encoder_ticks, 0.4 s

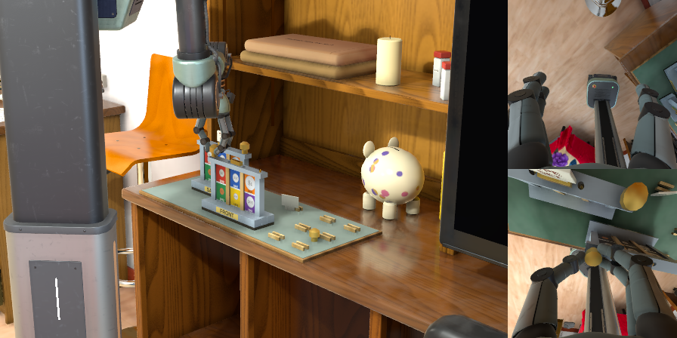R joints -2 2 104 2 -102 118, 405 -246 174, 0 0 -100, -47 -88 0, 16, tips 0 -18 145, 12 15 146, -12 16 146. L joints 37 -9 69 -8 -106 93, 599 164 284, 0 0 -100, 0 -100 0, 126, tips 0 75 145, 12 -74 147, -12 -74 147. Torso joints 945. Base. Camera -1648 -490 741, 95 7 -29, 7 -100 0
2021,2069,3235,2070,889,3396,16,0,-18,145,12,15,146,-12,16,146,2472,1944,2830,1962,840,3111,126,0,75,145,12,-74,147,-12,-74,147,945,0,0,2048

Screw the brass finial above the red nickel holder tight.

2020,2071,3234,2072,891,3952,16,0,-19,145,12,16,146,-12,17,146,2472,1944,2831,1962,839,3111,126,0,75,145,12,-74,147,-12,-74,147,945,0,0,2048
